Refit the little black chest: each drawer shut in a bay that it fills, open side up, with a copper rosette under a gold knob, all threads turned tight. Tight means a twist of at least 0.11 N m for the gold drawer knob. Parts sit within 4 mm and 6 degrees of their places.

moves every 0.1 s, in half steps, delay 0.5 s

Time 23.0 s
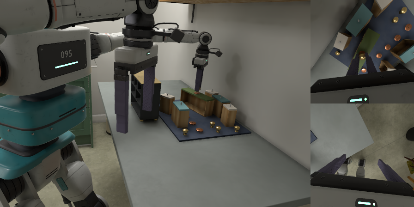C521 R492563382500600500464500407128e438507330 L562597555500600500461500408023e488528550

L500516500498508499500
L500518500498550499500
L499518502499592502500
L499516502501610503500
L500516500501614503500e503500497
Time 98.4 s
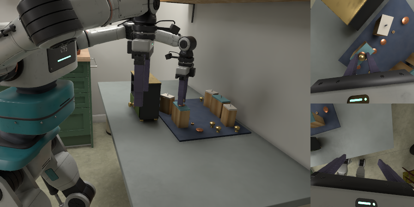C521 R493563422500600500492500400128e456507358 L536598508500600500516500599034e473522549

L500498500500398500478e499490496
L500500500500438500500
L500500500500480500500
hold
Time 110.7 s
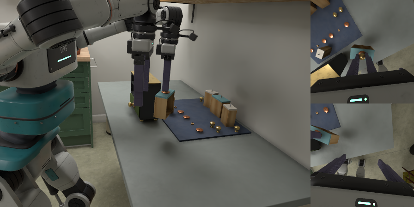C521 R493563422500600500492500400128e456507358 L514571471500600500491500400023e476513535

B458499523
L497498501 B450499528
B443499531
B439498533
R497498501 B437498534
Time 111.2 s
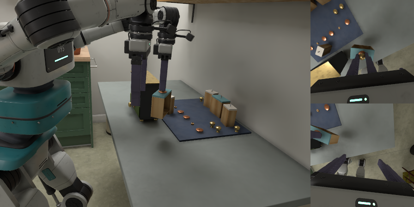C521 R488564425500600500494500400128e451507361 L507572475499600500493500400023e464513539

R500500500 L500498500 B436498535
B437498534
R500500500 B441498533
B446498530
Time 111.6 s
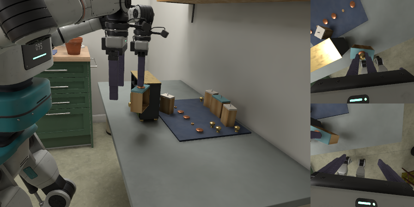C521 R467563436500600500503500400128e435507368 L482571487500600500502500400023e431513547

B453499525
B462499520
B472499516
R503502499 L505502497 B483500510
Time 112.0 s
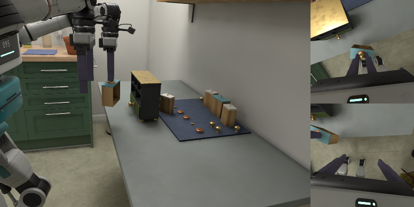C521 R436563446500600500515500401128e416507375 L445571498501600500514499401023e393513552

B493500504
L502502501
hold
hold
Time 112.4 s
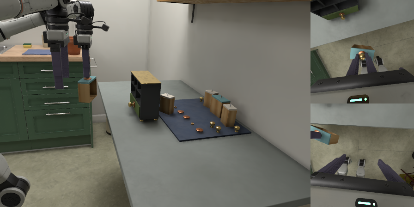C521 R419563450500600500521500402128e403507377 L425571503501600500521499402023e369513553

hold
hold
hold
L505502506502498492500
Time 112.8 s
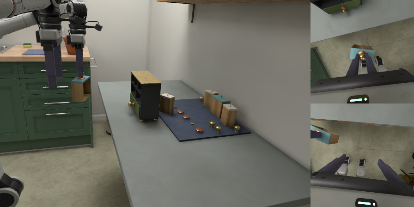C521 R418563450500600500522500402128e402507377 L423571503500600500521500402023e367513553

L511506512505496485500
L515508519506494475500
L519510525509490465500
L525510533511488459500
L526510536510488455500
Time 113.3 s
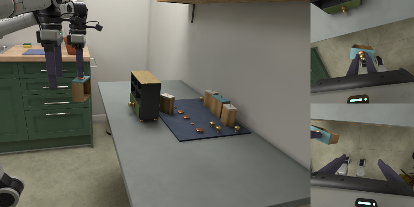C521 R418563450500600500522500402128e402507377 L423572503503600501522500402023e366513553

L528512536509488452500e465502537
L528516536509490452500
L526520538509490452500
L525524540507490452500
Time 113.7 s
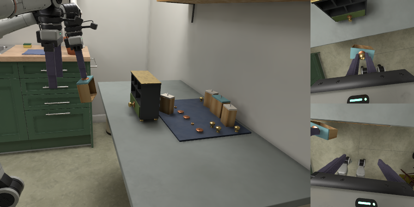C521 R418563450500600500522500402128e402507377 L427574508523597507528500404023e361513561

L525526541505492451500
L525532541505492451500
L522536543506492449500
L520538542506494449500
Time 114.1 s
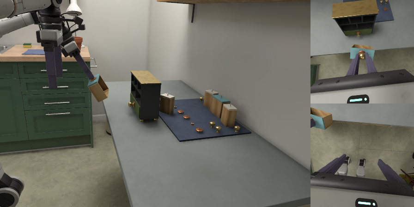C521 R418563450500600500522500402128e402507377 L433577516556581517535496406023e354515568

L518540543506496449500
Re500502500 L516538541506496449500e502576501
L518534537504498455500e506562494
L520526529503500463500e508556488
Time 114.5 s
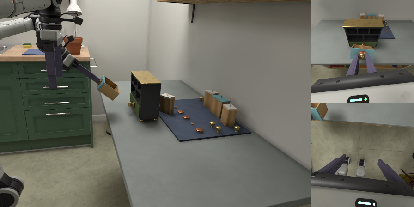C521 R418563450500600500522500402128e402507377 L438584526580555525538486409023e351528574

L521514519501500477500
L522504509
L518500504501500498500
L508498501
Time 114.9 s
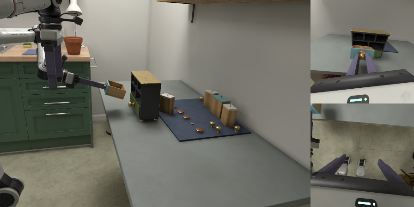C521 R418563450500600500522500402128e402507377 L442593535593520529534475409023e352544574

L504500501
L502498501
hold
hold
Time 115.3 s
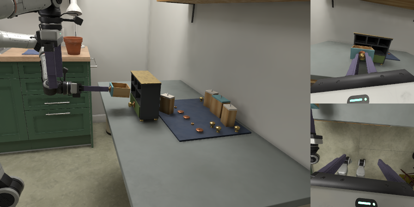C521 R418563450500600500522500402128e402507377 L447596539595507529530471409023e353549573

hold
hold
hold
L506502502505500497500
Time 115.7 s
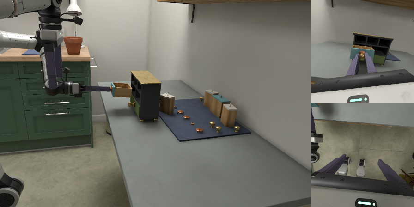C521 R418563450500600500522500402128e402507377 L448596539595506529530472409023e353549573

L511502504508500496500e501512498
L513502504e496516501
L515500507e496512501
L513500506501500498500
L511500504
L508498501
L504498501
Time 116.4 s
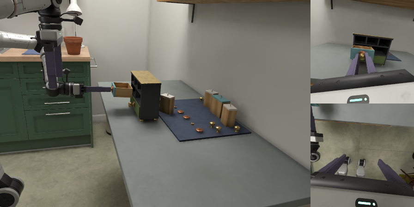C521 R418563450500600500522500402128e402507377 L449597539596504529529474408023e353551572

L502496501
L502496501
L502496501
L504496501
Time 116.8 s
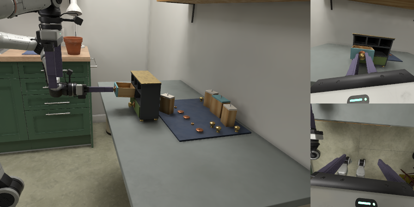C521 R418563450500600500522500402128e402507377 L452597540596503529529474408023e353552572

L506500502501500498500
L506502502502500494500
L506506502502500492500
L508508502502500492500
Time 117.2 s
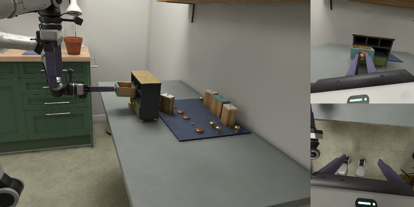C521 R418563450500600500522500402128e402507377 L453596541596504529529474408023e353551572

L506508500502500492500
L504506501502500494500
L502504501
hold
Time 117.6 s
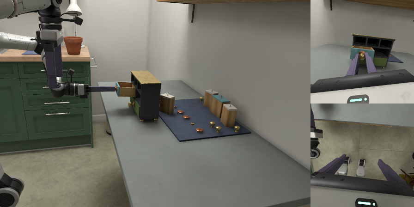C521 R418563450500600500522500402128e402507377 L454597541596501529529474408023e354553571

L500502500
hold
hold
hold
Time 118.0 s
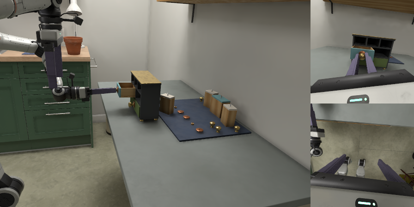C521 R418563450500600500522500402128e402507377 L455598541596496529527474407023e355555570

hold
hold
L502502501
hold
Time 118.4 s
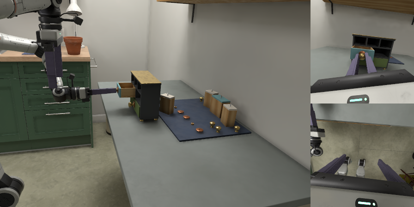C521 R418563450500600500522500402128e402507377 L455598541596496529527474407023e355555570

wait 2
L506500500
L512500502
L520500504
L525500508
L530500510
L534500511
L535500509
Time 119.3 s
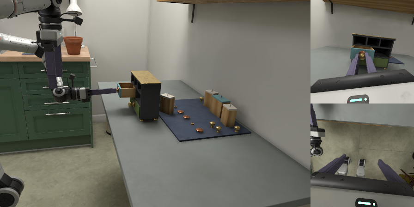C521 R418563450500600500522500402128e402507377 L456598542596496529527474407023e356556569

L534500511500498500500e518496485
L530500510
L527500507
L521500507
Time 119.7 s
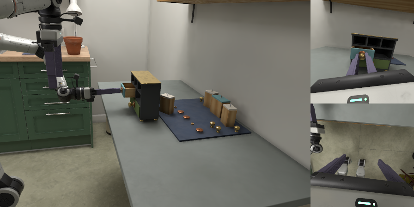C521 R418563450500600500522500402128e402507377 L462598543596496529527474407023e357556567

L515500505
L511500504
L508500502
L504500501
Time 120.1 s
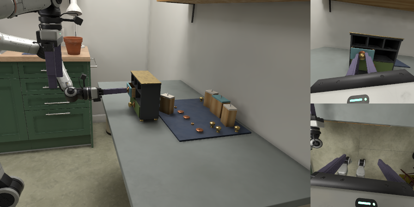C521 R418563450500600500522500402128e402507377 L469598546595496530528474408023e361555564

L502500501
hold
hold
L502500501525500508500
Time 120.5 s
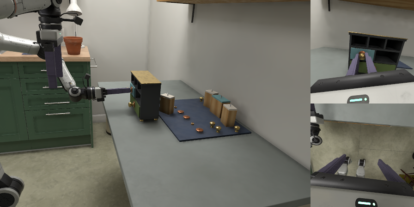C521 R418563450500600500522500402128e402507377 L473598547595496530528474408023e362556563

L502500501550500516500
L502500501563500520500
L502500501569500522500e502490501
L502500501565500519500e497500503
L502500501556502516500
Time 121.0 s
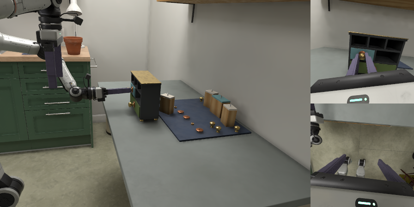C521 R418563450500600500522500402128e402507377 L473598547595496530528482406023e362555563

L502500501536500512500
L502500501519500506500
hold
hold
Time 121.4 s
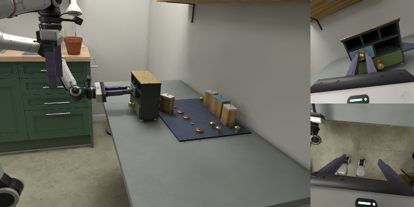C521 R418563450500600500522500402128e402507377 L473598547596496528528531409024e362553563

L500500500502500501512
hold
hold
hold
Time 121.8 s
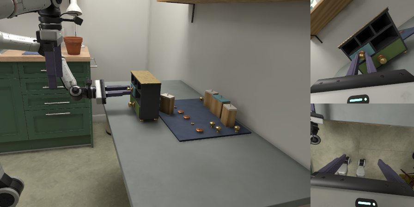C521 R418563450500600500522500402128e402507377 L473598547596496527525548416024e363552563

hold
hold
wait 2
L480500496496500501500
L459500497485500501540
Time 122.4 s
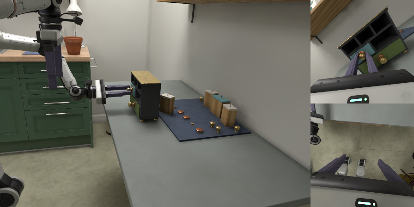C521 R418563450500600500522500402128e402507377 L473598547596496527525549416036e363552563

L450498518458496501540
L452494539430494501540
L454494551415490502540
L457492556411486503540
L461492555411480501540
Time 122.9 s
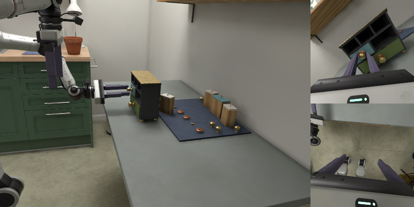C521 R418563450500600500522500402128e402507377 L469599546596499527525545414036e360551566

L461494555411474501523
L459494556411470501500e436478530
L459492556414466500500e440476525
L457492556418460501500e443482520
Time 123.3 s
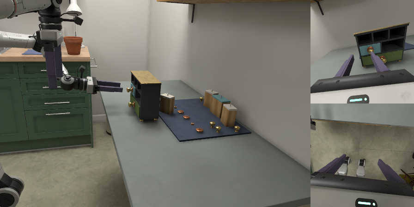C521 R418563450500600500522500402128e402507377 L457597558593520530534480408095e345548578

L456492557420456502500e449484515
L454492559422452502500e454480513
L453492561424448501500
L453490561428444502500
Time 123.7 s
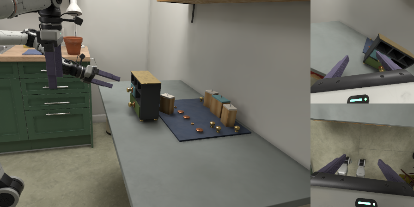C521 R418563450500600500522500402128e402507377 L449595569587539531550434444109e330544585

L451490562430440503500
L451488562434436504500
L448488563437432505500
L446486565442430505500
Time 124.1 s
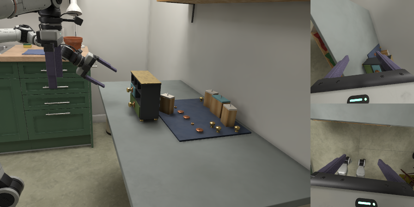C521 R418563450500600500522500402128e402507377 L439593582575559531558419512109e319540588

L445484566446426504500
L446484569450422505500
L444482570454422506500e511484497
L444480570460420508500
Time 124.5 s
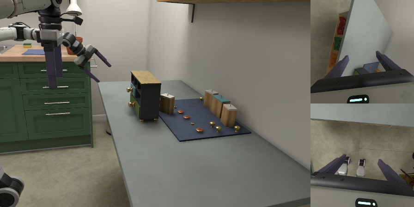C521 R418563450500600500522500402128e402507377 L428590596559576529537444574109e314538589

L444478570463418509500
L445482566470420509500
L451482562478428510500
L463486545485446508500
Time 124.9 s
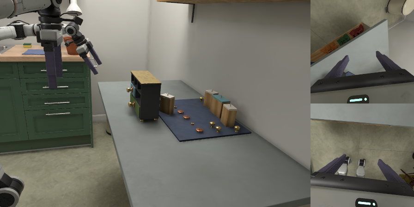C521 R418563450500600500522500402128e402507377 L414586614537590524477484596109e314536589

L476492528492464506500
L489496515499482504500
hold
hold
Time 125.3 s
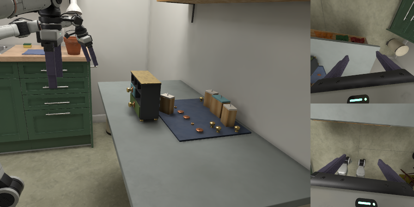C521 R418563450500600500522500402128e402507377 L402582628518596519428500570109e321533588

hold
L500500500500500500500 B503500498
B510500492
L502502501 B519500483
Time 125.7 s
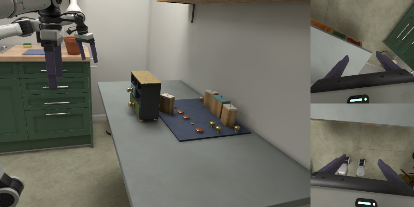C521 R418563450500600500522500402128e402507377 L400581630514597519420500560109e324532587

B529499473
R503502499 L504502499 B538499465
L505500497 B546498459
B553498453
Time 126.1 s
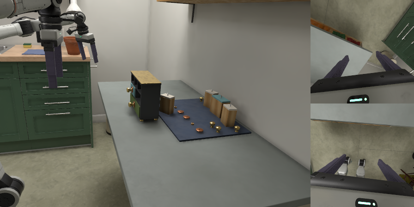C521 R419563449500600500521500402128e403507377 L403581630515597519421500561109e327532587

B559497447
L503500499 B563497443
B565496441
R501500498 B566496440
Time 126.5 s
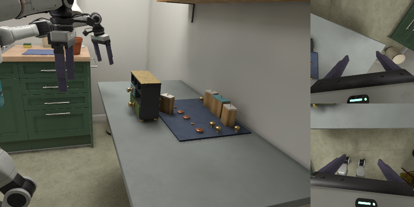C521 R437563439500600500509500400128e411507370 L443581620517597517429500570109e357532587

B565496441
B563497443
B560497445
B555497449
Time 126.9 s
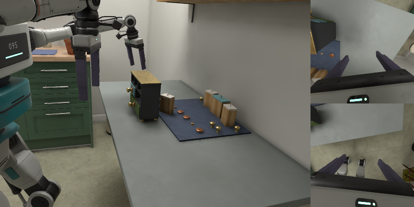C521 R462563420500600500491500400128e423507357 L500581597519597514443500582109e408532580

B549498455
B542499462
B534499470
L497500503 B524499478
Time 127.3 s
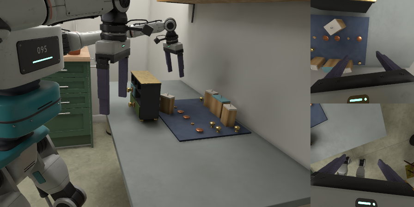C521 R480563400500600500476500403128e433507342 L545581568521597510456500590109e458532564

B514500487
R497498503 L496498505
R499498504
hold
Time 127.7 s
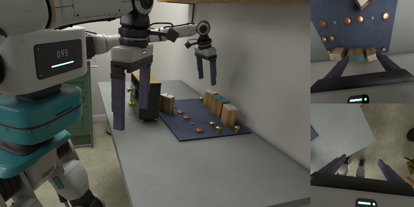C521 R492564382500600500464500407128e438507330 L577581542522597508467500595109e490532548

hold
hold
hold
hold
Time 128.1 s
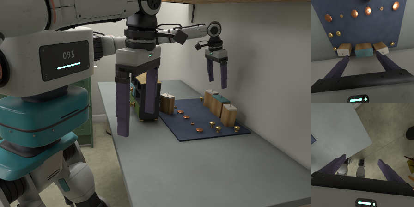C521 R493563379500600500462500407128e439507328 L582581537522597508469500595109e495532545

L513514506
L525530512
L539548517
L542558520500498500500
L529550514
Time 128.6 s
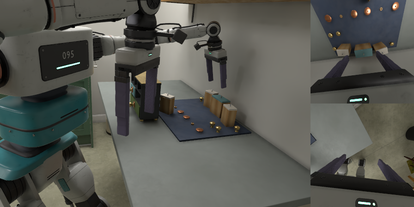C521 R493563379500600500462500407128e439507328 L582581537523597507470500595109e495532545

L513534506
L504518501
L502510501
hold
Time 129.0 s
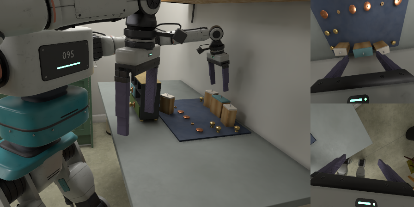C521 R493563379500600500462500407128e439507328 L588589540522597507469500595109e500535539

hold
hold
hold
hold
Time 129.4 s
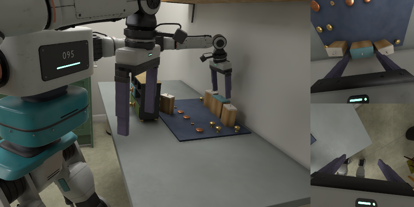C521 R493563379500600500462500407128e439507328 L591596541522597507469500595109e501537537

L497500501
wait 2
L500500500
hold
L500502500
